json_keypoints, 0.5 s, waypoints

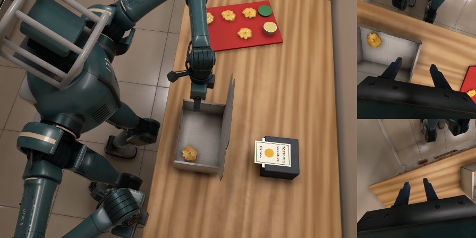R 331 -330 170, 1 0 -100, 0 100 0, 35. L 395 110 123, 0 0 -100, -17 99 0, 74. Base. Camera 478 -412 1098, -11 39 -91, 96 28 0
{"right": {"points": [329.6, -329.9, 290.1, 330.7, -357.0, 170.1, 330.7, -302.3, 170.1]}, "left": {"points": [394.8, 109.7, 242.6, 386.9, 155.9, 122.6, 402.6, 63.8, 122.5]}, "base": [0.0, 0.0, 0.000]}

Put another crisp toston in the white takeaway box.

{"right": {"points": [329.5, -329.6, 290.2, 330.7, -356.9, 170.2, 330.6, -302.2, 170.2]}, "left": {"points": [367.7, 301.4, 227.3, 356.3, 348.3, 107.9, 378.5, 257.4, 106.7]}, "base": [-0.1, -0.2, 0.000]}
